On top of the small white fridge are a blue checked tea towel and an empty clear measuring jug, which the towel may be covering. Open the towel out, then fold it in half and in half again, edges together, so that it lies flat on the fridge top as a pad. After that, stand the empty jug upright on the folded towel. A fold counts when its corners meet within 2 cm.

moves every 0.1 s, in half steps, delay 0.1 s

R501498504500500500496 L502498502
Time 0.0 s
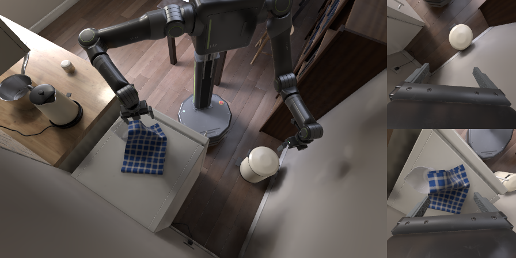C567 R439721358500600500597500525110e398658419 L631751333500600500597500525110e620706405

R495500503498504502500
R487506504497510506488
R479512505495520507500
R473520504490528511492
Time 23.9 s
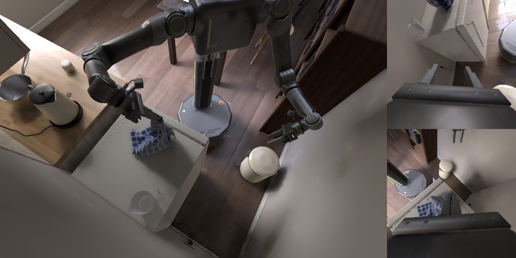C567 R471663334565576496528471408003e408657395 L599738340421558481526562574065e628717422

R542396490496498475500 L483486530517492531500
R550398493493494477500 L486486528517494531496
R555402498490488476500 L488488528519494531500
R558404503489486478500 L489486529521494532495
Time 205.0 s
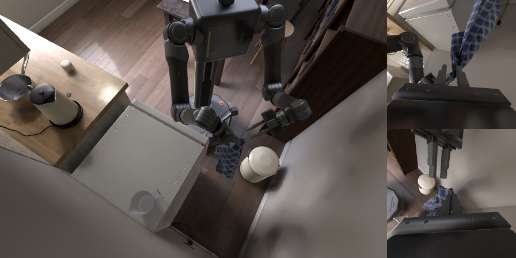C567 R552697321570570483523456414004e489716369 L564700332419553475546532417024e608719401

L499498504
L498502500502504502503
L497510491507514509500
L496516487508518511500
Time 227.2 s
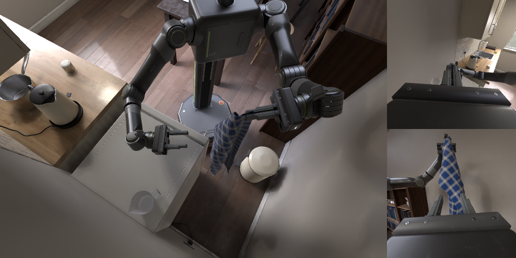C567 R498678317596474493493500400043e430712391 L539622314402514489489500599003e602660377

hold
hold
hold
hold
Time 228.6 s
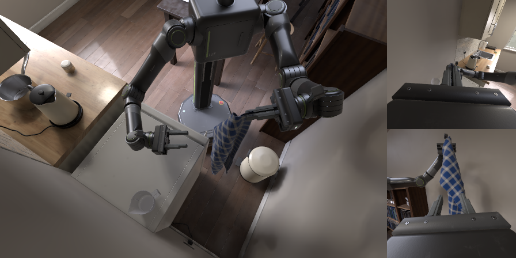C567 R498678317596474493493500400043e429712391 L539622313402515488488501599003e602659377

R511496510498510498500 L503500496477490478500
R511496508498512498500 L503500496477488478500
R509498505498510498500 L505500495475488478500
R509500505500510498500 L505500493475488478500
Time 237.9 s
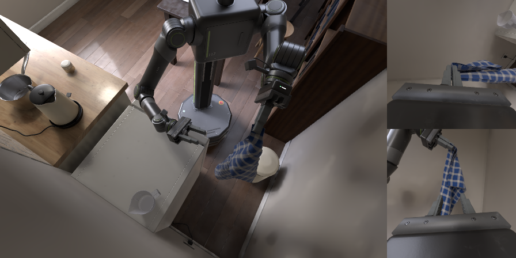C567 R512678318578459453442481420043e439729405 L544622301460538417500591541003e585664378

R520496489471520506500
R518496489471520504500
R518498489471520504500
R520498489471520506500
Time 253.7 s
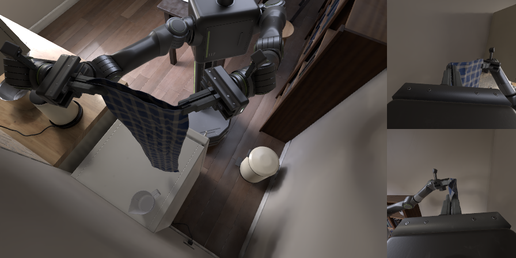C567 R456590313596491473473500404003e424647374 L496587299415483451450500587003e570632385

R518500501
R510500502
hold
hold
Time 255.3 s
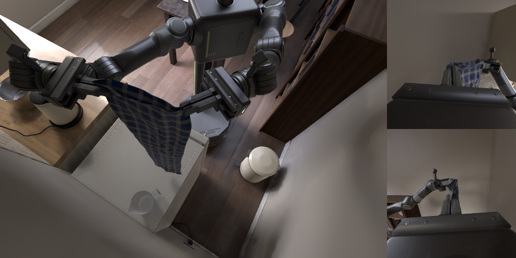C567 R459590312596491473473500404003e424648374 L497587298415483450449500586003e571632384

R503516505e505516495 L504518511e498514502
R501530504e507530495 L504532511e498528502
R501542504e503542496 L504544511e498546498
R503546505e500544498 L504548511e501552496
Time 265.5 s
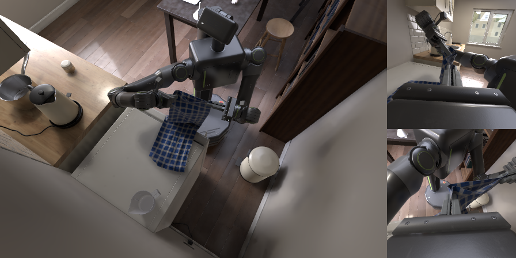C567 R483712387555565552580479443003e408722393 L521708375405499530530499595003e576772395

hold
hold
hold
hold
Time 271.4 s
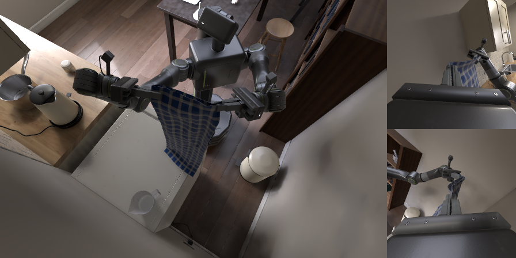C567 R480628332599509487495438422003e442688367 L519622319410469470460533585003e587693382

R514504486505498491500 L512488490500488512500
R514502488505498491500 L512490490500488512500
R512502488503498492500 L509490491500490510500
R509500495503498496500 L507494497501494506500
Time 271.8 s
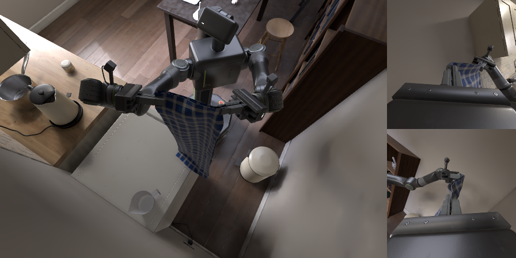C567 R482629328599504489493441419003e443691366 L521620316415463462451529582003e587695381

R504500501502500498500
L503498507
L503498507
hold
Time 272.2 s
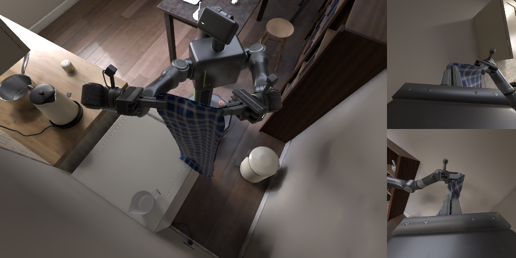C567 R483629327599502490492443418003e443692365 L521619315417461460448527581003e587695381

R503498505
hold
hold
hold
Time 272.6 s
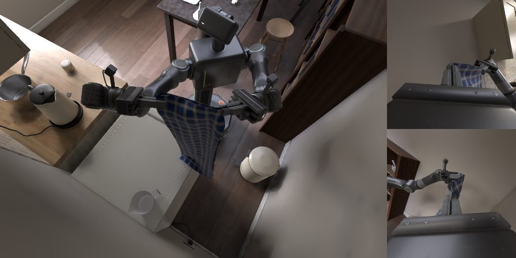C567 R483629327599502489492443418003e443692365 L521619315417461460448527581003e587695381

hold
hold
hold
hold
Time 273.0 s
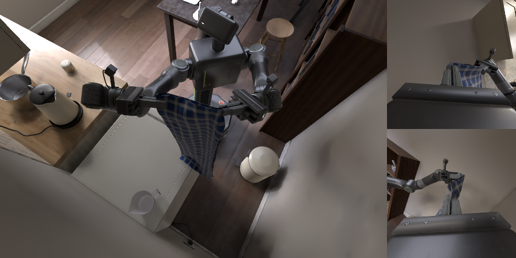C567 R483629327599502489492443418003e443692365 L521619315417461460448527581003e587695381

hold
hold
hold
hold
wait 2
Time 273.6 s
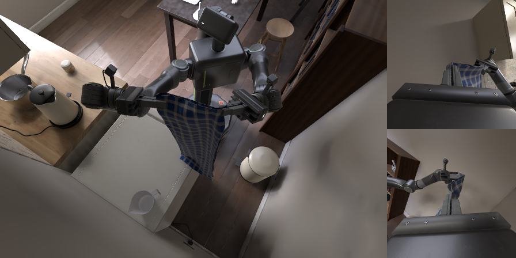C567 R483629327599502490492443418003e443692365 L521619315417461460448527581003e587695381

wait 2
R501496504 L503496507
R501484504e504486499 L503484507e498482502
R503468505e504470499 L503468507e498466502
R503454505e506456499 L503454507e497452504
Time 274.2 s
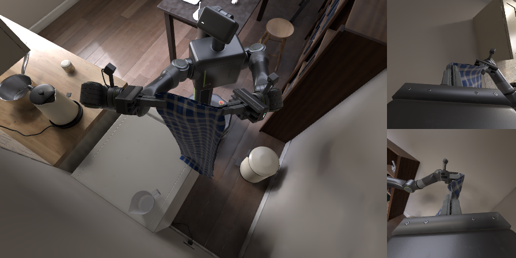C567 R483627327599501490492443418003e443690365 L521616315417461460448527581003e587694381

R503448505e508448499 L503450507e495444505
R503454505e506456499 L501456506e495452503
R501464504e500466498 L501464504e498462500
R500464502e500466498 L502464502e498462500
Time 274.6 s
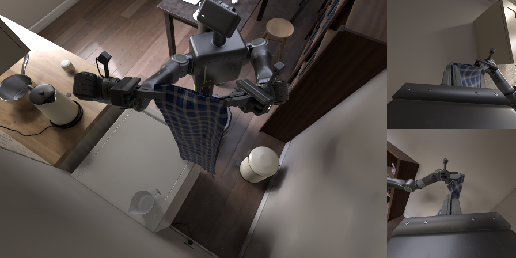C567 R483616327599502490492442419003e445680365 L521606315417461460448528581003e586683382

R502460502e502462498 L503460505e498458502
R503460507e502464498 L503462509e498462500
R503466507e498470498 L505466509e498468498
R501478504e492482497 L503478507e499480496
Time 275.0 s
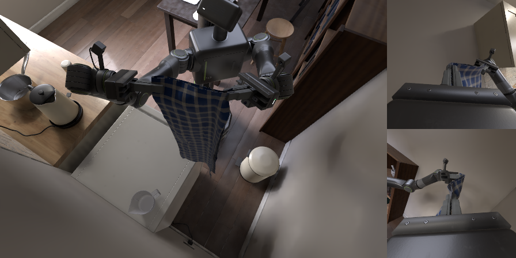C567 R483608327599502490492443419003e444672365 L521598315417461460448528581003e586675382

Re494494497
R502498502
hold
hold
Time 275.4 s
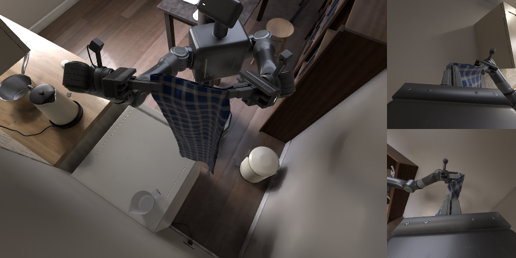C567 R483607327599502489492443418003e443669365 L521597315417461460448527581003e587673381

hold
hold
hold
hold
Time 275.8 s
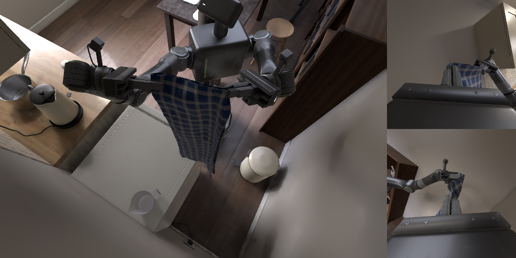C567 R483607327599502489492443419003e443669365 L521596315417461460448527581003e587673381

hold
hold
hold
hold
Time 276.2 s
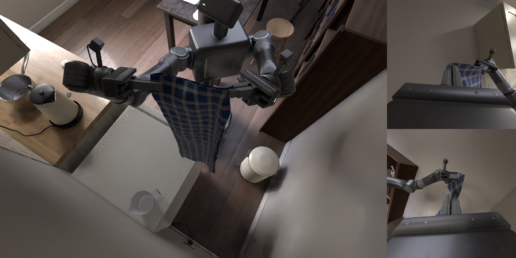C567 R483607327599502489492443418003e443669365 L521596315417461460448527581003e587673381

R492500499504502499500 L492506499504502499500
R479500491511502496500 L481512491509502495500
R472502488515502496500 L475516490509502493500
R471504489515504496500 L475516490509502493500
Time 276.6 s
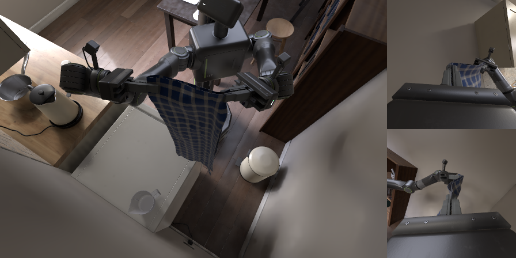C567 R479607325599500489491449415003e443668366 L517599313415465460450525583003e584670383

R475506490513504496500 L479516493509502495500
R479508491512502498500 L482516497509502497500
R483508493510502498500 L484518498509502497500
R485508494509502497500 L486518498507502497500
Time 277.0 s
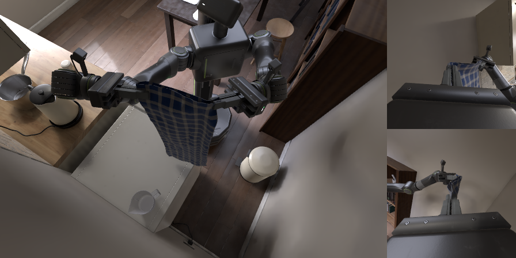C567 R473609322599499487487457410003e441668367 L512603310414471459453521586003e581666384

R483512493509502497500 L486516502505502497500
R481512493510502498500 L483516503507502497500
R483510493509502497500 L486516502507502497500
R486508496506502499500 L490516502505502497500
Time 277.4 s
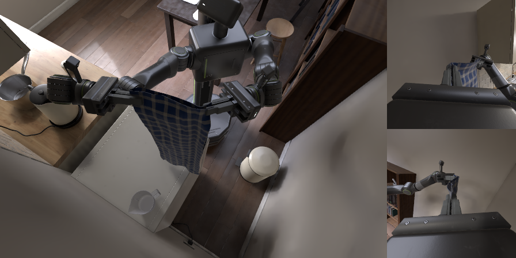C567 R469612319599498485485464408003e440668368 L508606308412475459455518587003e578664386

R494506499 L495508505
R501500504502500500500
hold
hold
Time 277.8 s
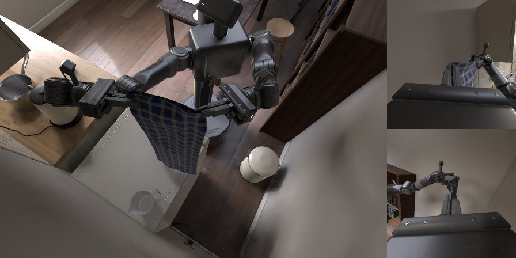C567 R468613318599498485485466407003e439668368 L507607308412476460455518588003e577662387

hold
hold
L504502511
L506502513
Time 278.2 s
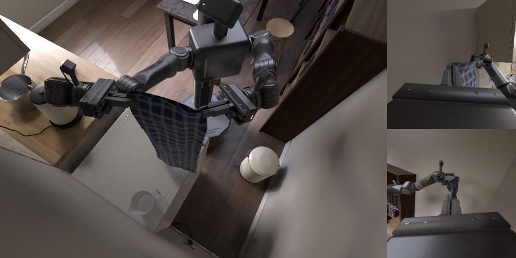C567 R468613318599498485485466407003e439668368 L507607308412476460455518588003e577663387

hold
hold
L502500510
hold
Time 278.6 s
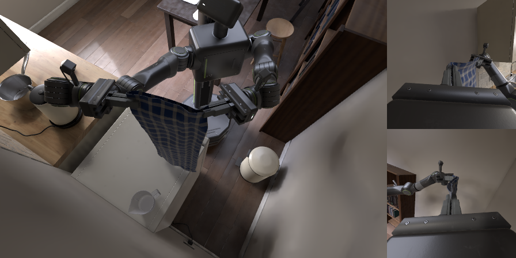C567 R468613318599498485485466407003e439668368 L508608308412476460455518588003e578664386

hold
hold
hold
hold
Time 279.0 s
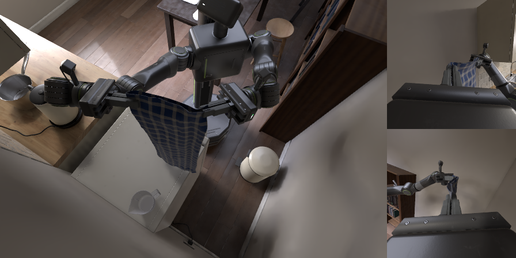C567 R468613318599498485485466407003e439668368 L507608308412476460455518588003e578665386

hold
hold
hold
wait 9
R500508510498502502500 L504508515503502496500
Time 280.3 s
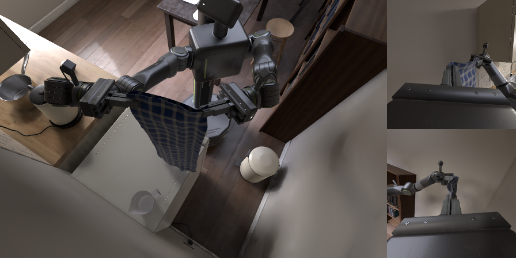C567 R468613318599498485485466407003e439668368 L507608308412476460455518588003e578665386

R501516518495504505500 L505518523505502495500
R502522527495506507500 L505524531507506493500
R502526537495506507500 L506528539505510491500
R507522546495504505500 L511524546504512490500
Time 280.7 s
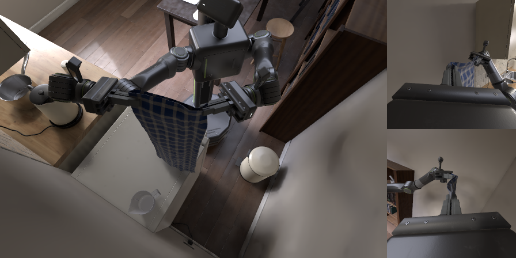C567 R468617322598502481483462409003e435674369 L508612312409482462459516590003e580670383

R510516550495502503500 L514518551503514492500
R514514551497500504500 L516514553501516494500
R514512551 L516512551499518496500
R515512549500496502500 L515514549499520496500
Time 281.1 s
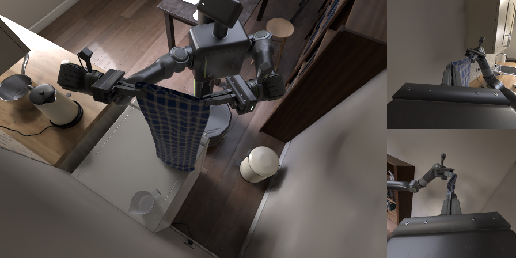C567 R470621332598505479483459410003e425683374 L510616322405488471469517594003e584678380

R515514547502492502500 L515514549499520496500
R515516547501488504500 L515516549499520496500
R515518549501486506500 L517518549499522496500
R514520551501484508500 L518520551499522496500
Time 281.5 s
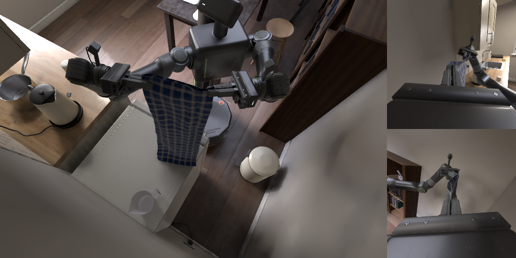C567 R473625343599508487491460409003e418686381 L514620333401491488486519597003e588684379

R516522551503480509500 L518522553499522496500
R518526553502478510500 L516526553499522496500
R518532553498478512500 L518532553499520496500
R518536553494476513500 L518536555499518496500
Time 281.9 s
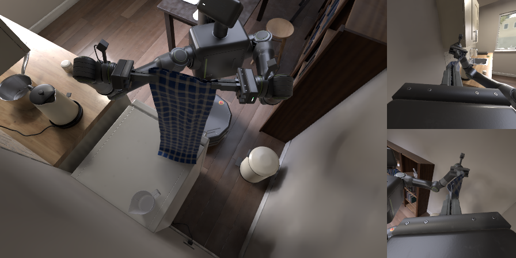C567 R476630353599514501506460408003e416687384 L517626343400494502501520598003e590689378

R518538555489476517500 L518538555498514498500
R518538551487478518500 L518538551
R517538547485478518500 L517538547500504500500
R515538545483478520500 L515538545
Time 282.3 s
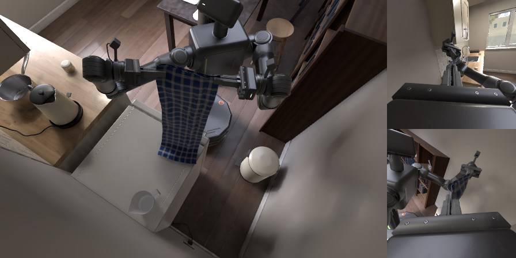C567 R480640365594529517529454416003e414689385 L521635355401495510508520598003e593703377

R516538543483480520500 L514538543
R516538543483482520500 L514540541
R514540543483482522500 L514542541
R514546543484482524500 L514548541
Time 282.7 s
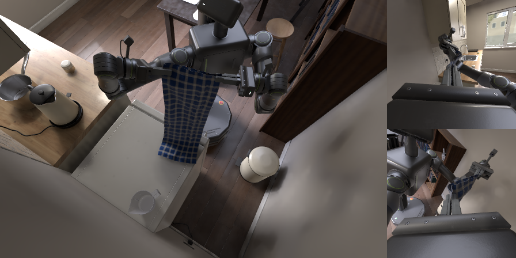C567 R483648372587543525546450426003e415689385 L523643363401495510509520598003e593713378

R516552543488482524500 L514554539
R516560541488484522500 L512562538
R514566541489486521500 L513568536
R511570536491486519500 L509572532
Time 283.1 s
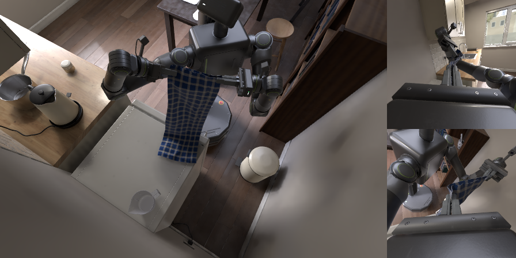C567 R486661381574560530563453438003e415690384 L526657370401495510509520598003e591727381

R508572528493486519500 L508574528
R507574521499486520500 L507578517
R508574515503488519500 L506578511
R504566511502490514500 L505570509
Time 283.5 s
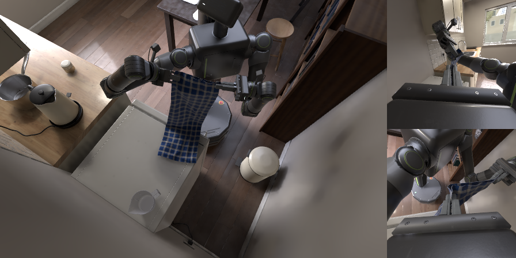C567 R488677386561571535575461447003e412693388 L527674375401495510509520598003e585744390

R502556510501494508500 L503556509
R500540510501496504500 L503540507
R499524506 L503526507
R502512502500500502500 L504512503
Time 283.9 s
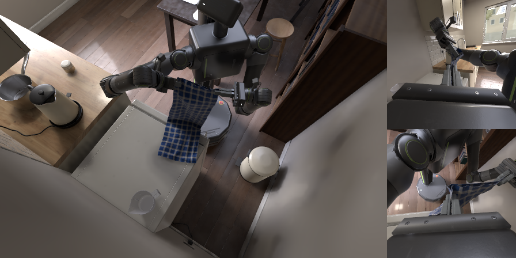C567 R488689388556573539580466450003e409696392 L527686376401495510509520597003e579756399

R502502502
hold
hold
L501498504
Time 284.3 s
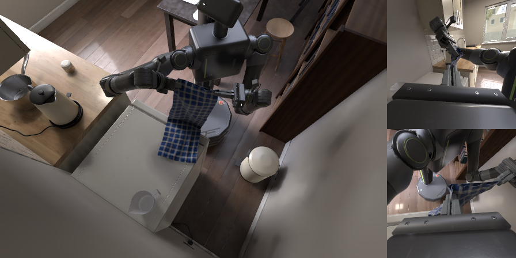C567 R488690387555574538579467449003e409696392 L527686376401495510509520597003e579756399

hold
hold
hold
hold
hold
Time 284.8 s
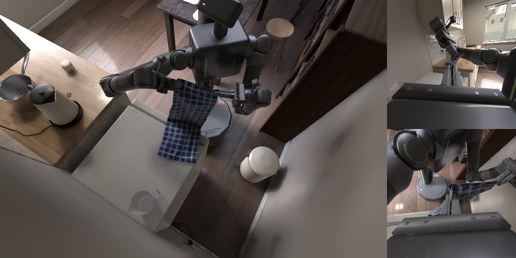C567 R488690387555574538579467449003e409696392 L527686376401495510509520597003e579756399

hold
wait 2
R501500504 L504500503
R501508504e503516494 L504508503e502508498
R499522504e503530492 L502522502e502522498
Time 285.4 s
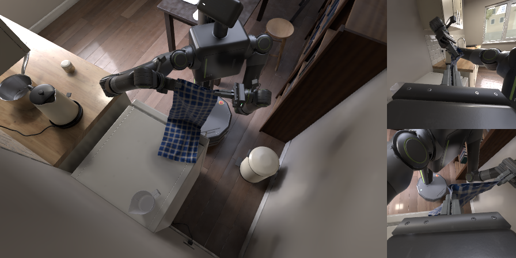C567 R488690387556574538579467449003e409696392 L527687376401495510509520597003e579756399

R499538504e503544494 L502536502e500536498
R500548502e500548502 L502548502e500544502
R499552504e497546506 L503552505e497548506
R501548504e498546502 L503548505e499546504
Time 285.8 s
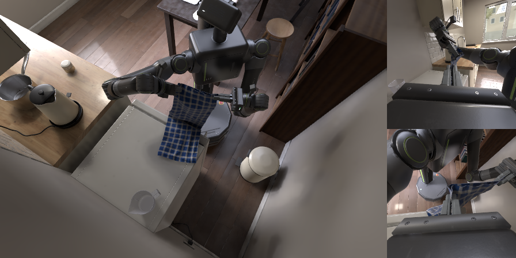C567 R488700387555574539579467449003e408703393 L527696376401495510509520597003e578764399

R501540504e503546496 L504540503e502540498
R501536504e503546492 L502538502e503536496
R499536504e505548491 L502536502e503536494
R499528504e511550481 L502528502e508532489
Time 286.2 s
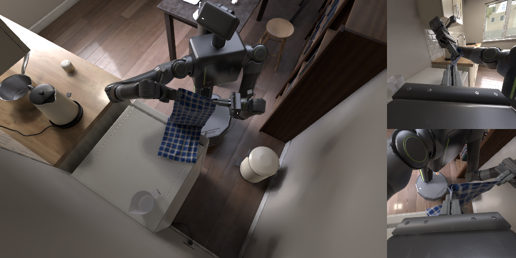C567 R488709387555574538579467449003e408713394 L527706376401495510509520597003e578774400

R501512504 L504512503
hold
hold
R499502504
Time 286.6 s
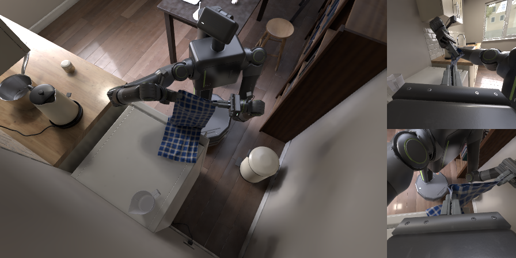C567 R488712388556574538579467449003e409718392 L527708376401495510509520597003e579778399

hold
R500500502
hold
hold
hold
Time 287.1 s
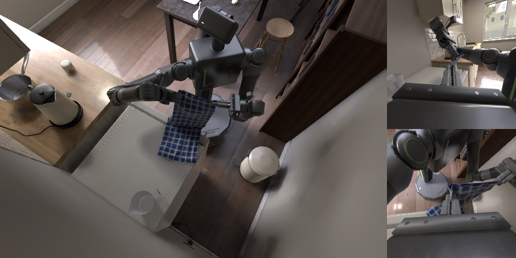C567 R488712387556574538579467449003e409718392 L527709376401495510509520597003e579778399

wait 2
R502488510495500503500 L501490504498504498500
R503476517491502509500 L503478507499510496500
R507466523486504510500 L505466507499512496500
R508458528489504508500 L505458509500512498500
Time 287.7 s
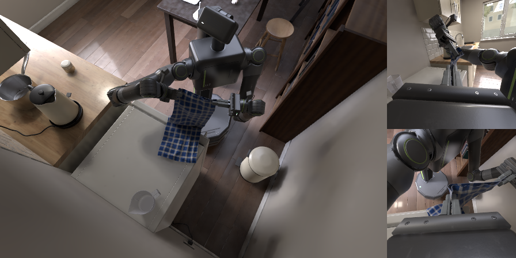C567 R488710389554577535580467450003e410717390 L527706376401497514513521597003e581775396

R509454534493502505500 L504454515500510500500
R509456536495500503500 L505454519498506500500
R509458536495500503500 L507456523498508498500
R508460538 L508462526500510498500
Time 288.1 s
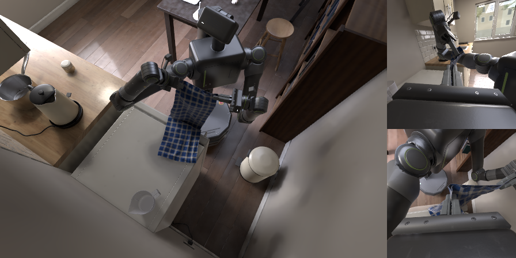C567 R490699396551582527580467450003e419711379 L527696379402499522521521595003e586764388

R508478538495498503500 L510480530500516498500
R507502533491498505500 L512500530499522496500
R505526523495496505500 L509524522499520496500
R500544512499496506500 L504544511498514498500
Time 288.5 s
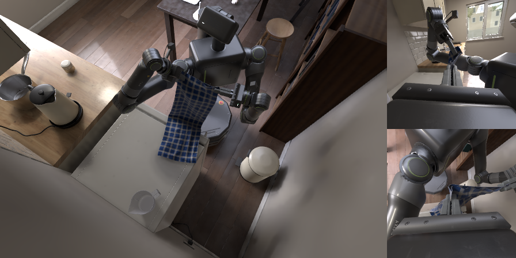C567 R492696402550584523580466451003e422707377 L529693385406501533533521592003e587761387

R499552504505494507500 L502554502498508498500
R498554502509494507500 L502554500500504498500
R499554496509494505500 L503554496500502500500
R495550493509494505500 L501552494
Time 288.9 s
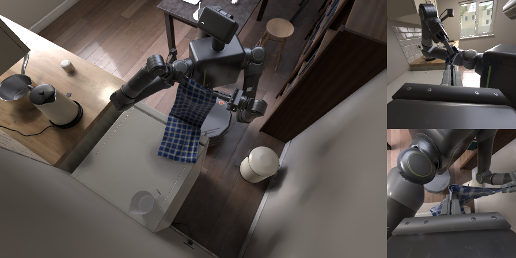C567 R492708403545585528583471453003e415713384 L529705385408503540539520590003e581771393

R492542489 L498544490
R491534482504496503500 L496534485
R492522485 L498522488
R496514489 L500514490
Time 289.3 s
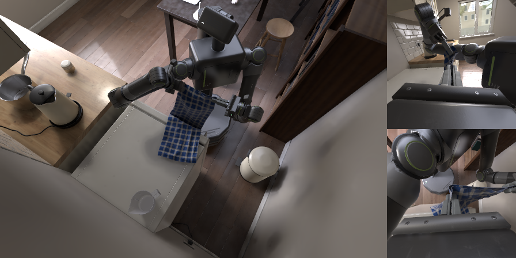C567 R490717399543584533585475454003e412716388 L527713383408502540540521589003e578775397

hold
hold
L504500501
hold
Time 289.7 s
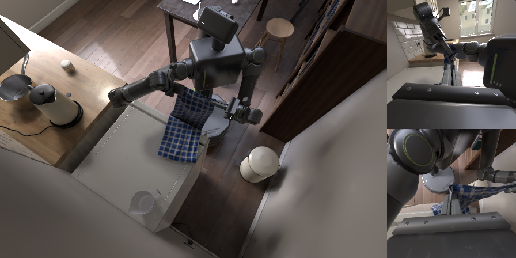C567 R490718398542584533585475454003e411717389 L527714382408503540540521589003e578775397

hold
hold
hold
hold
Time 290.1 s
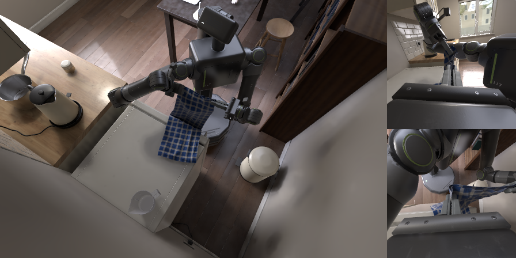C567 R490718398543584532585475454003e411717389 L527714381408503540540521589003e578775397

R497502495506500499500 L501500496504500499500
R494502487515500496500 L498502488509500497500
R490504476522500491500 L495504479513500496500
R487506468526502488500 L492506470515498494500
